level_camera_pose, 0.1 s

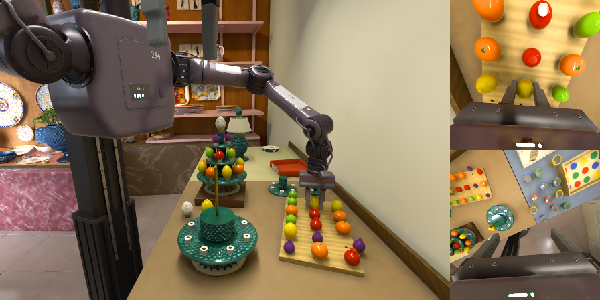R -46 -62 315, 0 100 0, -40 0 -92, 110. L 311 395 727, 0 100 0, -98 0 22, 33. Base. Camera 1290, -1 25 97, 100 2 0
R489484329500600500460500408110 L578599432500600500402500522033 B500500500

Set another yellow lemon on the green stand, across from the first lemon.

L577592431500600500402500522000
